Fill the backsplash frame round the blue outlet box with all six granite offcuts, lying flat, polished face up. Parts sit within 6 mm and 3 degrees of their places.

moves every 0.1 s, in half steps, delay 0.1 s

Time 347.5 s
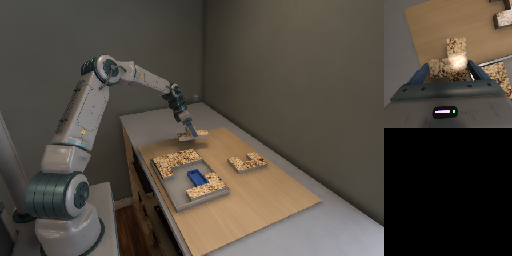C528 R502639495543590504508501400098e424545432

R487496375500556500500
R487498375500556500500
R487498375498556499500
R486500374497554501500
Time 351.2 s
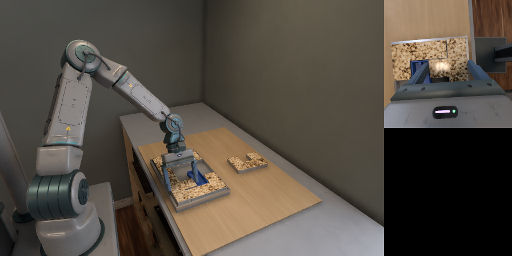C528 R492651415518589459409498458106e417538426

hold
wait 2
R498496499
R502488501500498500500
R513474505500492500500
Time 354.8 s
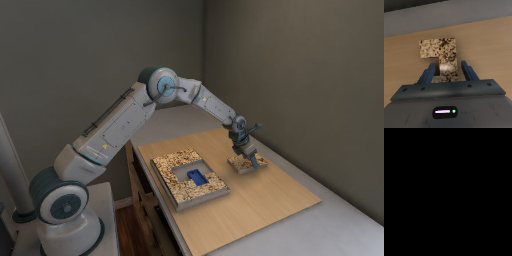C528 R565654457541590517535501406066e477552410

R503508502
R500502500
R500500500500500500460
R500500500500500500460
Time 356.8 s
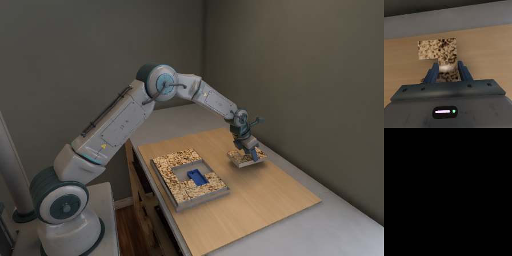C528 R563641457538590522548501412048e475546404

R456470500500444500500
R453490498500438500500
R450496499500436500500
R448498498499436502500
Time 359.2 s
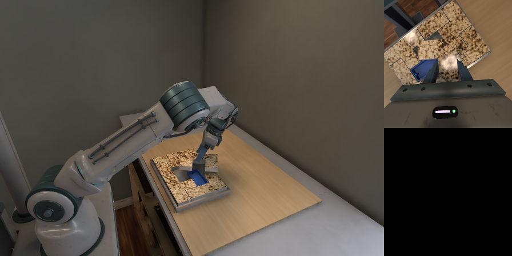C528 R504639449455589499499500600048e495555376

R458506489499438502500
R465514489499448502500
R473518491500460500500
R485516494500478500500
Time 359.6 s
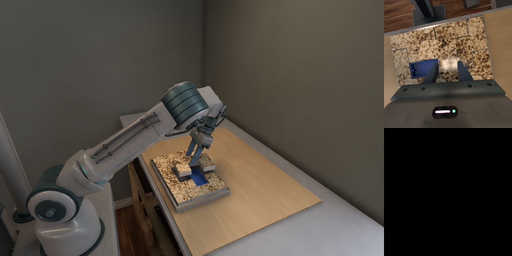C528 R497642447459589483462500592048e495557381

R494508499
hold
R500498500
hold
hold
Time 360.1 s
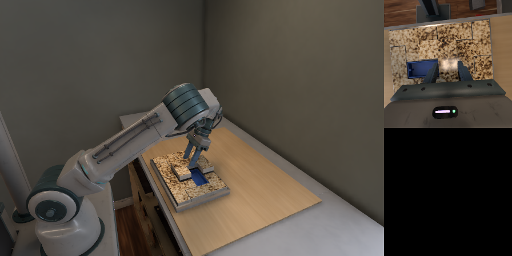C528 R496644447459589482459500591048e496557381

R501496498499498502500
R501498498501498503500
R501502498
R498504499
R498506499
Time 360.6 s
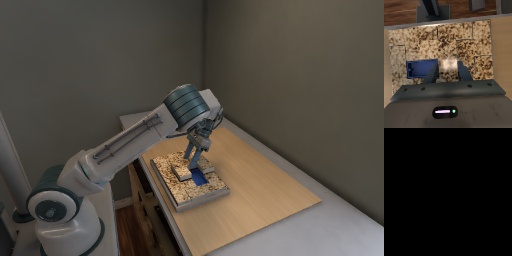C528 R496645447458589482458499591048e496558381

R500506500
R501506498
R500506500
R500506500
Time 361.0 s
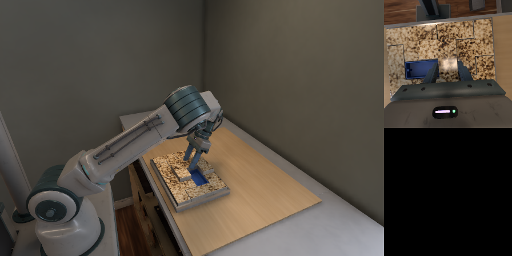C528 R496647447458589482458499591048e497559381

R500506500
R500504500
hold
hold
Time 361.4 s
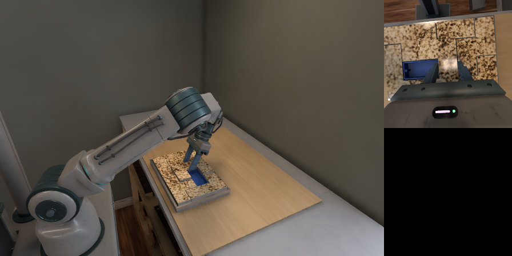C528 R496649447458589482458499591048e497560381

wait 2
R500500500500498500510
R500500500500498500508
R501500498500500500500
hold
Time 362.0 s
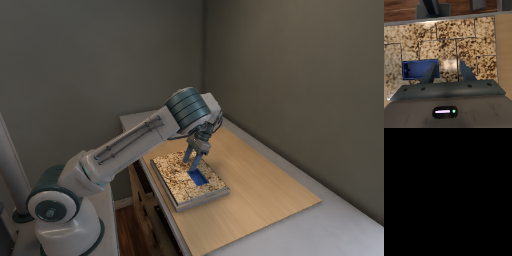C528 R496649447458589482457498590056e497560382

hold
R498500499
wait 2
R500500500
R500498500
R500492500
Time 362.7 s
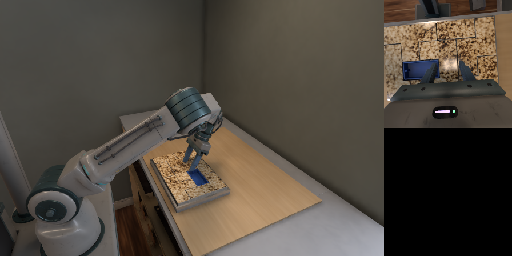C528 R496649447458589482458498591056e497560381

R500474500
R500454500
R497436498
R492426491
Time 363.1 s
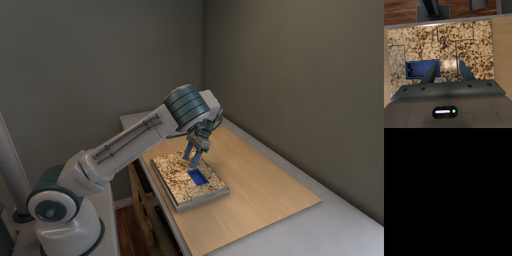C528 R496642447458589482458498591056e495556380

R477422475
R459420455
R443422439500500500540
R438428431500500500540
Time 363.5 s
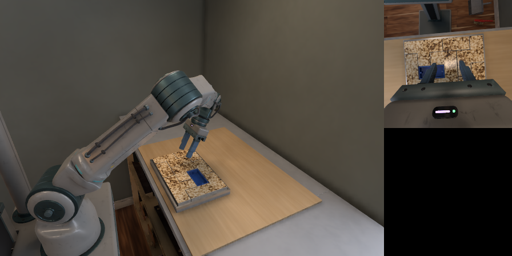C528 R490626441459589482457498591056e487543371

R448444442499500502540
R466464464499500502540
R484484484499500502540
R496496495499500502540
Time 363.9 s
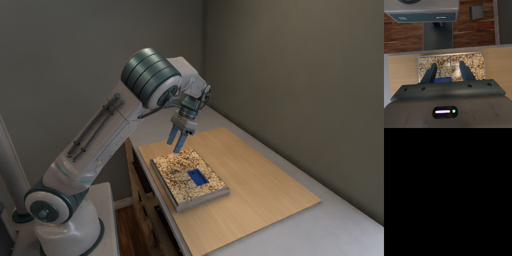C528 R481616431459589482457499590067e478534363

R498498499500500500540
R500500500500500500514
hold
hold
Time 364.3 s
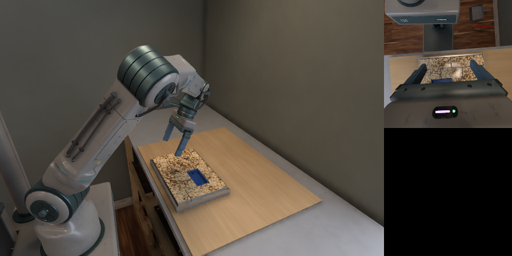C528 R481616430459589482457499590110e478534363

hold
hold
hold
hold
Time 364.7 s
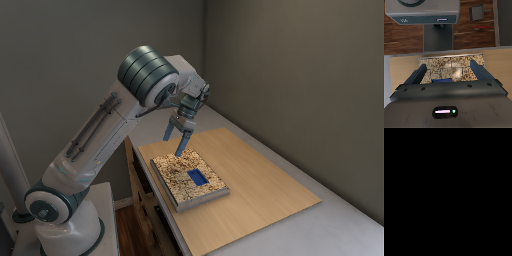C528 R481616430459589482457499590110e478534363

hold
hold
hold
hold
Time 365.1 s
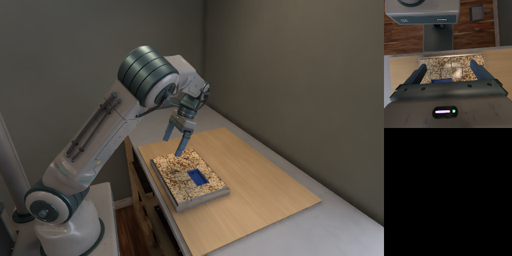C528 R481616430459589482457499590110e478534363

done
